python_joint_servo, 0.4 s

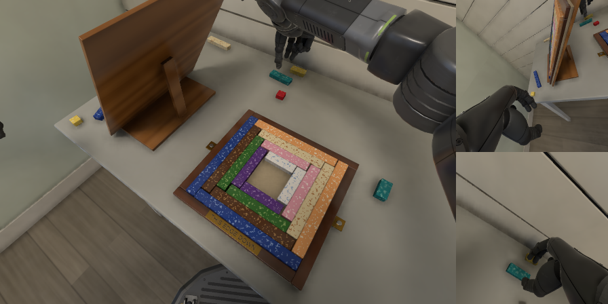R joints 104 5 -95 49 59 -83 82, 715 -84 869, 0 0 -100, 82 -58 0, 37, tips 15 21 125, 24 72 126, 6 73 125, -10 40 66, -21 39 60. L joints 117 111 -71 136 95 -85 25, 305 412 974, 0 0 -100, -100 0 0, 34, tips 15 -23 124, 24 -71 125, 6 -72 125, -10 -40 66, -22 -39 60. Torso joints 173. Base. Head 6 47. Camera 158 11 1240, 54 7 -84, 10 -99 -2
right.servo_j([1.822, 0.091, -1.655, 0.864, 1.036, -1.449, 1.428])
right.gripper.move(0.037)
right.move_thumb(0.015, 0.021, 0.125)
right.move_index(0.024, 0.072, 0.126)
right.move_middle(0.006, 0.073, 0.125)
right.move_ring(-0.010, 0.040, 0.066)
right.move_little(-0.021, 0.039, 0.060)
left.servo_j([2.045, 1.946, -1.233, 2.365, 1.665, -1.488, 0.435])
left.gripper.move(0.034)
left.move_thumb(0.015, -0.023, 0.124)
left.move_index(0.024, -0.071, 0.125)
left.move_middle(0.006, -0.072, 0.125)
left.move_ring(-0.010, -0.040, 0.066)
left.move_little(-0.022, -0.039, 0.060)
torso.move(0.173)
base.move(0.000, 0.000, 0.000)
head.move(0.106, 0.821)

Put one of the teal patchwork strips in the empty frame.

right.servo_j([1.779, 0.092, -1.662, 0.861, 1.008, -1.418, 1.448])
right.move_index(0.024, 0.073, 0.126)
right.move_little(-0.021, 0.039, 0.059)
left.move_thumb(0.016, -0.022, 0.124)
left.move_little(-0.021, -0.039, 0.060)
